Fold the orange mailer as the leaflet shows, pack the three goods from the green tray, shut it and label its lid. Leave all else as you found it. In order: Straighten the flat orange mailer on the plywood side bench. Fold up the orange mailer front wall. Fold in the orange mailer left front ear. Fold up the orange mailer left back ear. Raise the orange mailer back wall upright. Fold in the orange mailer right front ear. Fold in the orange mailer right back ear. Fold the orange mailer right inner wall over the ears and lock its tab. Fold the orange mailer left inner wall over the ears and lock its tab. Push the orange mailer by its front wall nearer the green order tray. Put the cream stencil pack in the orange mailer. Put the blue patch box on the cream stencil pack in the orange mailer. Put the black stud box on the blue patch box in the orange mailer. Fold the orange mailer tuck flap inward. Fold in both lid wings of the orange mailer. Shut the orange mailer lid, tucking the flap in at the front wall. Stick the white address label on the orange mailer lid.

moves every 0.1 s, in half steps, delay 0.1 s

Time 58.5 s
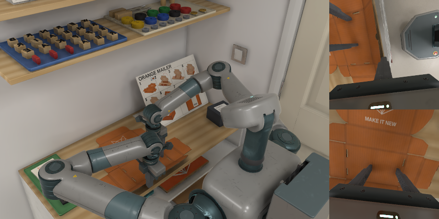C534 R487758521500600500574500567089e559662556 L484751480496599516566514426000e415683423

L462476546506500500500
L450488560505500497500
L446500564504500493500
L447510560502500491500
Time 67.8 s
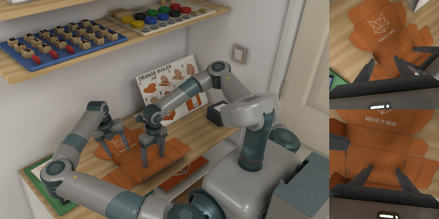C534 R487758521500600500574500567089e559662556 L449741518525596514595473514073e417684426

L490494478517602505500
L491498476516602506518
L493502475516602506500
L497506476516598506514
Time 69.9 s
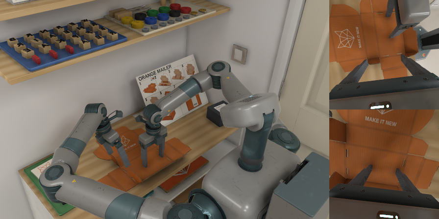C534 R487758521500600500574500567089e559662556 L451743508527596503564484425125e416688423

L538496456512500511500
L536502459514500512500
L530506465512500511491
L524508476508502507500
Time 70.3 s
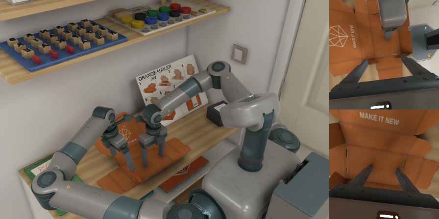C534 R487758521500600500574500567089e559662556 L456741502520597511566495425125e412687416

L518510486503502503479
L514512493
L511516496497500497481
L511522499
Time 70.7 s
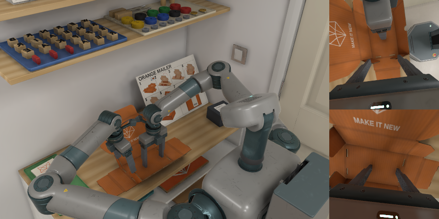C534 R487758521500600500574500567089e559662556 L459741499516597516565502424100e411687413

L510522501497500497482
L511528502e502508504
L509528502498500499485e503512505
L509534502e503514505
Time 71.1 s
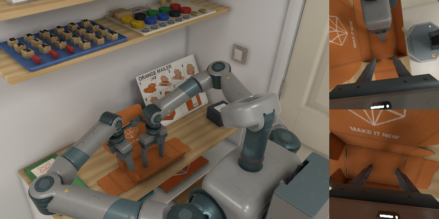C534 R487758521500600501574500567089e559662556 L460742499517597516565501424061e411688413

L507532501498500499487
L508538499
R504524498 L507534498497500500492
R504504498 L505538497
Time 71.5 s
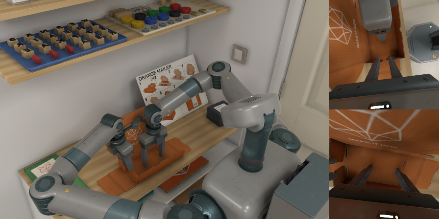C534 R487758521500600501574500567089e559662556 L461745499517597516566501425030e412689413

R506480500498498499469 L505534497
R509456502 L504534495
R515434508500500500460
R525424511502502501471e537452503
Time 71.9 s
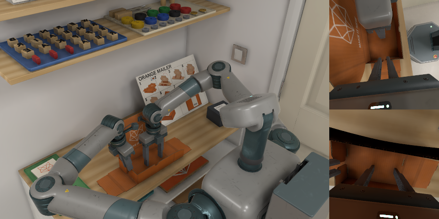C534 R488756522500600500574500568058e560661556 L461746500517597516566501425019e412689414

R540424512500502500460e549452505
R564426506e569452510
R589434496498502499494e587458513
R613456487
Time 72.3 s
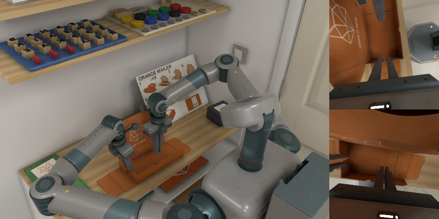C534 R493743523500600500574500567006e568653557 L461746500517597516566502425019e412689413

R623480481
R623504481
R615522484498502499500
R589552493e568530514
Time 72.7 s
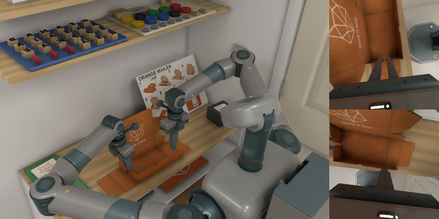C534 R512738521499600500575500566000e585650560 L461746500516597516566502425018e412690413

R560574502
R533566505500502497500
hold
hold
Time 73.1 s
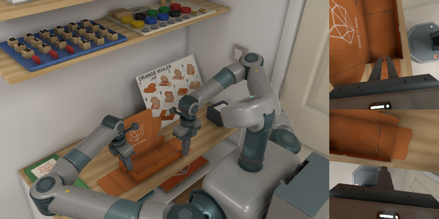C534 R524748521500600500575500566000e594655563 L461746500516597516566502425018e412690413

hold
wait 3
R497500500
R496502502
hold
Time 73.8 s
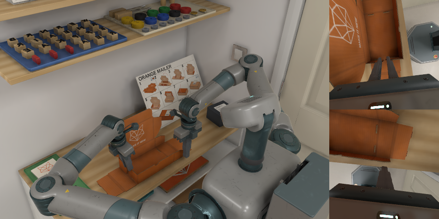C534 R525750521500600500576500565000e594656563 L461746500516597516566502425018e412690413

hold
hold
hold
R475506529
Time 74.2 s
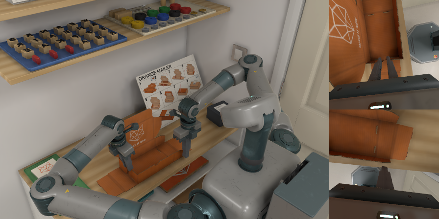C534 R525750521500600500576500565000e594657563 L461746500516597516566502425018e412690413

R448514556
R426514563e457512500
R420508549e446506498
R419502522502500501500e436502494
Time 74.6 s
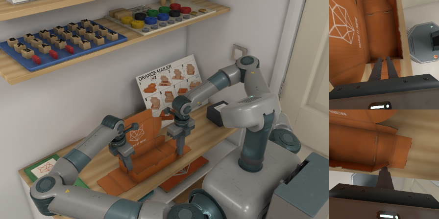C534 R517752529501600499576500565000e591658563 L461746500516597516566502425018e412690413

R423500499e429500490
R429500475e426498488
R438500459e425496485
R453498445
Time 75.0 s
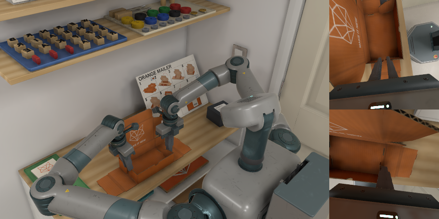C534 R504752529500600500576500565000e579658561 L461746500516597516566502425018e412690413

R468498440
R482500447
R493500459
R498500475
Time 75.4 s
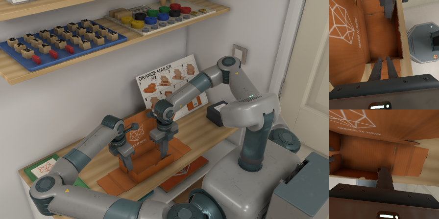C534 R499752521500600500576499565000e570657559 L461746500517597516566501425018e412689414

R497498492499500502500
R483492528499498510500
R471484563498498520500
R480476592497498527500
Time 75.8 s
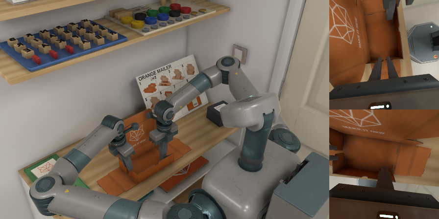C534 R498751519499600500576501566000e569657559 L461746500517597516566502425018e412689413

R500470603498496530500e611512523
R520464608498496530500e633510521
R531460610499496528500
R530464609499496528500
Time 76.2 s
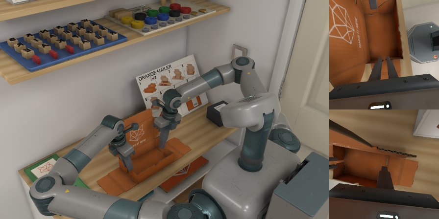C534 R497746536481598498573515567000e585659563 L461746500517597516566501425018e412690413

R518472607499496528500
R493488605499498528500
R468504600499498528500
R456532568497498524500e509546505
